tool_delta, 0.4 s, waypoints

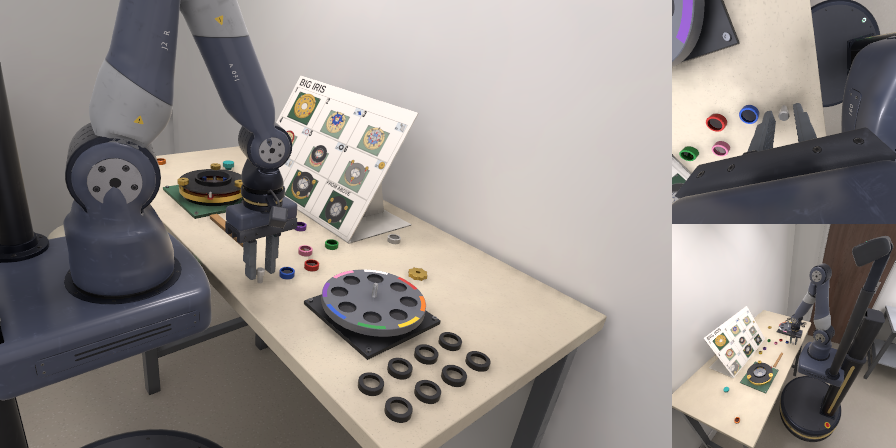R -89 440 722, 0 100 0, -77 0 -64, 29. Base. Camera 468, 4 43 90, 100 -9 0

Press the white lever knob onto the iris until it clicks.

R500500500500500500471 B500500500
